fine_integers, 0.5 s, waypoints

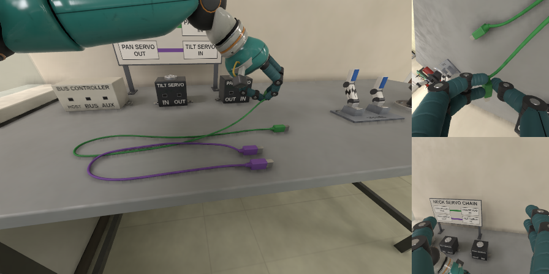R 518 -131 472, 83 56 -7, 56 -83 2, 126, tips 0 -75 146, 12 74 147, -12 74 147. L 586 -47 81, 36 -63 -69, 36 77 -52, 5, tips 0 23 147, 12 2 137, -12 0 139. Base. Head 14 33. Camera 194 21 188, 81 20 -55, 24 -97 0
51837,-13069,47186,-19543,-6163,-18322,12610,0,-7488,14559,1152,7362,14674,-1152,7362,14675,58575,-4750,8113,3227,24957,-8609,502,0,2347,14660,1152,228,13721,-1151,42,13890,0,0,0,2422,5799

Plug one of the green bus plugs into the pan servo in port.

51824,-13075,47206,-19539,-6162,-18329,12610,0,-7487,14560,1152,7360,14675,-1151,7360,14675,63549,-2660,8199,-3186,23123,-13299,0,0,283,13931,1152,1629,12694,-1152,1478,12938,-14,-20,1,2417,5795
